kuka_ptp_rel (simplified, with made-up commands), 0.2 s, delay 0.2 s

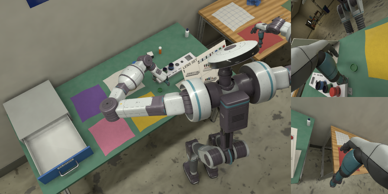R joints 70 107 -50 131 71 -52 47, 517 -502 282, 0 0 -100, 99 -15 0, 119, tips 21 -14 152, 30 130 154, 6 130 155. L joints 69 68 -59 120 108 -75 -95, 489 234 97, 17 -15 -97, 67 74 0, 62, tips 22 -2 154, 22 -113 155, 8 -54 93. Torso joints 472. Base. Camera -620 606 1742, 52 -11 -85, -28 -96 -5

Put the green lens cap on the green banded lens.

R: PTP_REL {A1 0.02, A2 0.03, A3 0.03, A4 0.09, A5 -0.03, A6 -0.05, A7 0.07}
L: PTP_REL {A1 -5.06, A2 4.37, A3 0.92, A4 1.48, A5 3.44, A6 9.71, A7 -8.95}
L: GRIP(41.9)
L: SET_thumb({thumb_x 0.0, thumb_y -6.0, thumb_z 0.0})
L: SET_index({index_x 0.0, index_y 1.2, index_z 0.0})
